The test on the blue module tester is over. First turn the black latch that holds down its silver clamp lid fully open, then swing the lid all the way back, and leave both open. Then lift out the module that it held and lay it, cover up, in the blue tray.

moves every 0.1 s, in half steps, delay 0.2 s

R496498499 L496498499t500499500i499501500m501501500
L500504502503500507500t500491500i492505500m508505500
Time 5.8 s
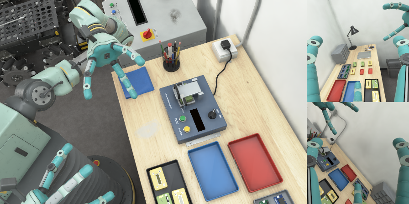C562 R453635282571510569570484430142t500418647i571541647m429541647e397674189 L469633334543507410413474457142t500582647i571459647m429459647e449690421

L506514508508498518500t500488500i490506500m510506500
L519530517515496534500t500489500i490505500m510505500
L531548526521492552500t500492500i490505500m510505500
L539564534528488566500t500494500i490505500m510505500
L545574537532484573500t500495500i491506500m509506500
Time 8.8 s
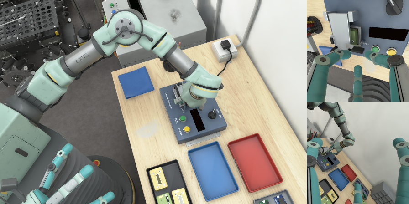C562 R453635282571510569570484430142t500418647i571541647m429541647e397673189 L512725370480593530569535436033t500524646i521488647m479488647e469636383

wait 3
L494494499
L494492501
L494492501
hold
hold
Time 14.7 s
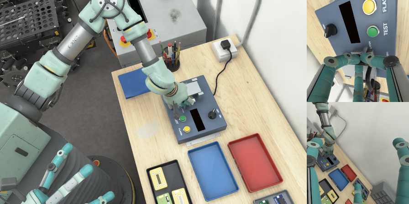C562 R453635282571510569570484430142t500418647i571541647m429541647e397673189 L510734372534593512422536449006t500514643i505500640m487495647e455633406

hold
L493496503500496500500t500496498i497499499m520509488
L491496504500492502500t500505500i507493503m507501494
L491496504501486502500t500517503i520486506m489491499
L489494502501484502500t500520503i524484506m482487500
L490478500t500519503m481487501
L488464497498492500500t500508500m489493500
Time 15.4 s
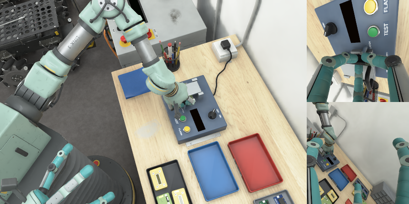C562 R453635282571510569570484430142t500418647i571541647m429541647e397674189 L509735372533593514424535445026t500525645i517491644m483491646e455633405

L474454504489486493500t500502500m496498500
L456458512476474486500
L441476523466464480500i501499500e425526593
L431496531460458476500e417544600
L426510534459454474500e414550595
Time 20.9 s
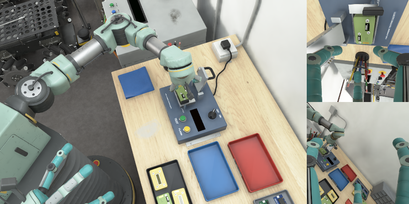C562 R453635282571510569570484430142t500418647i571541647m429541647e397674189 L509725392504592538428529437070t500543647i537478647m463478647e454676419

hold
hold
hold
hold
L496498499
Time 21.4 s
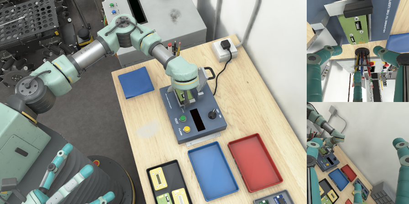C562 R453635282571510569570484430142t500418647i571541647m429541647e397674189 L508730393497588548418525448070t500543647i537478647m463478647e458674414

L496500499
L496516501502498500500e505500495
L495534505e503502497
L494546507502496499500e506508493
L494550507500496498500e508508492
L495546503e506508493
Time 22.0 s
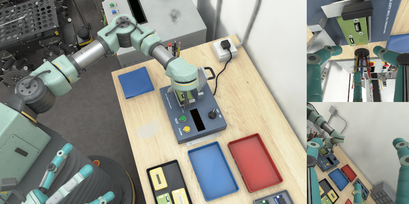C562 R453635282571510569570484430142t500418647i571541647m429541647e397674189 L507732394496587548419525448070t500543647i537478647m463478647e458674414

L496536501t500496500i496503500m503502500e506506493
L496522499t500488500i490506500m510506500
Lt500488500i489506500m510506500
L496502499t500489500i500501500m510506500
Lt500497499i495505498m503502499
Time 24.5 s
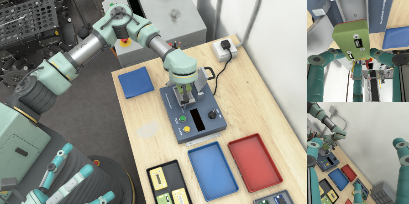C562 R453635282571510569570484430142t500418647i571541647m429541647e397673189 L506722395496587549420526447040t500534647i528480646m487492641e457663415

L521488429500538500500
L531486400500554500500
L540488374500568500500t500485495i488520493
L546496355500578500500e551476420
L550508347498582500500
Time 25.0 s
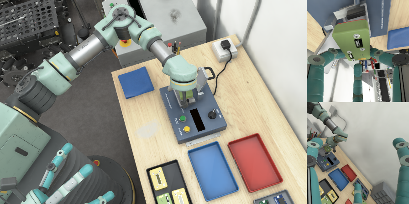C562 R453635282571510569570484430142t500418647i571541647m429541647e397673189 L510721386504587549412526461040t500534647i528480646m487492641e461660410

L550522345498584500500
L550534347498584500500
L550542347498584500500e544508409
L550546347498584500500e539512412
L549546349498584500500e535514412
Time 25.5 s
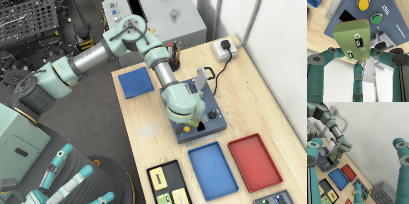C562 R453635282571510569570484430142t500418647i571541647m429541647e397673189 L521723356529587540404526513040t500534647i529481646m487492641e471657394

L548548353498582500500i488520493e531514413
L547552359498580500500
L539560378498570500500
L529564400498556500500
L518558430499540498500e512530447
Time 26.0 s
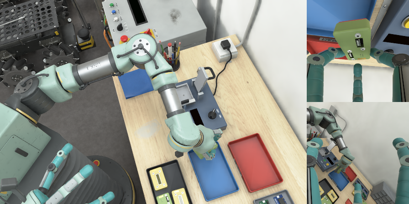C562 R453635282571510569570484430142t500418647i571541647m429541647e397673189 L532734326545588518426525563041t500534647i531482647m487492641e478659377

L511546453499526498500
L503528476500516498500
hold
hold
hold
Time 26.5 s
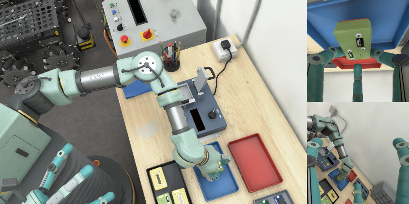C562 R453635282571510569570484430142t500418647i571541647m429541647e397673189 L537745311549587504447526581041t500534647i531482647m487492641e480665367

hold
L500512500
L500526500498498500500
L502540500
L500544502
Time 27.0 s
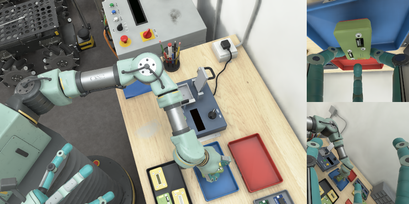C562 R453635282571510569570484430142t500418647i571541647m429541647e397673189 L537747310549587504448526582041t500534647i531482647m487492641e480665367

L500536502500498500500
L498528501i486518494
hold
hold
hold
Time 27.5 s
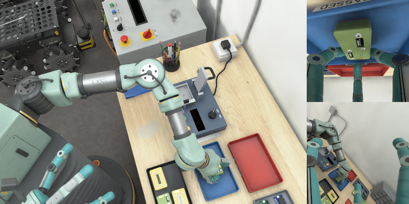C562 R453635282571510569570484430142t500418647i571541647m429541647e397673189 L538754311549587504447526581041t500534647i531482647m487492641e481670365

hold
hold
L498498500
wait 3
Lt500491497i490509497
Lt500498500i498502500
Lt500501500i501500500m499499500
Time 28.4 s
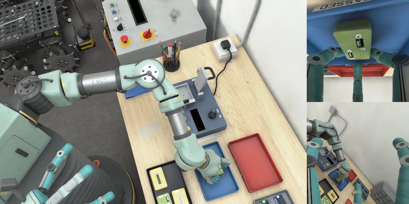C562 R453635282571510569570484430142t500418647i571541647m429541647e397673189 L538754310549587504447526581041t500534646i531482647m487492641e481671365

Lt500503500i503500500m497499500
Lt500504500i504500500m496498501
Lt500506500i506498500m491495502
Lt500505500i505498500m485491504
Lt500502500i502499500m485491504
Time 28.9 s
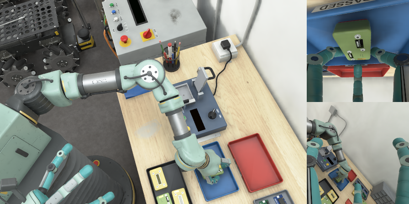C562 R453635282571510569570484430142t500418647i571541647m429541647e397673189 L538755311548587504447526581048t500538647i534480647m484491641e481671365

Li499501500m488493503
Lm493496502
L496492501t500506500i504498500m491495501
L494482501t500510500i508496500m489494501
L488466499
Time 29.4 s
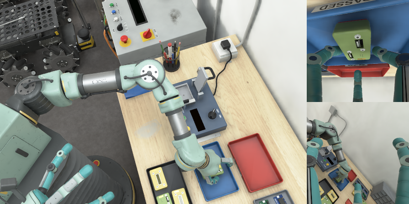C562 R453635282571510569570484430142t500418647i571541647m429541647e397673189 L538755311549587504447526581066t500541647i536479647m466480646e481671365

L480442497m495497500
L470418497
L456398496
L446390496
L442394495
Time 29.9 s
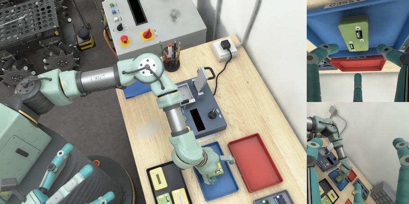C562 R453635282571510569570484430142t500418647i571541647m429541647e397673189 L535745310549587504447526581085t500551647i544475647m456475647e480666367

L448408496
L458430496
L469452499
L482472500
hold
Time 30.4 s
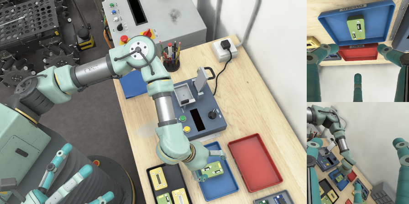C562 R453635282571510570570484430142t500418647i571541647m429541647e397673189 L525727310549587504447526581086t500551647i544475647m456475647e478653371

hold
hold
hold
hold
hold
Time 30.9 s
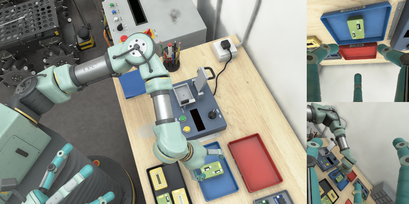C562 R453635282571510569570484430142t500418647i571541647m429541647e397673189 L524725310548587504447526581086t500551647i544475647m456475647e477651372

hold
hold
hold
hold
hold
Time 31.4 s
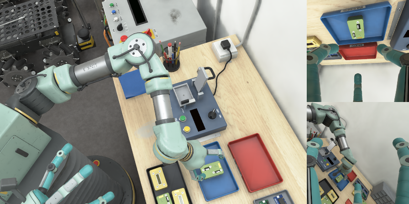C562 R453635282571510569570484430142t500418647i571541647m429541647e397673189 L524725310549587504447526581086t500551647i544475647m456475647e477651372

done
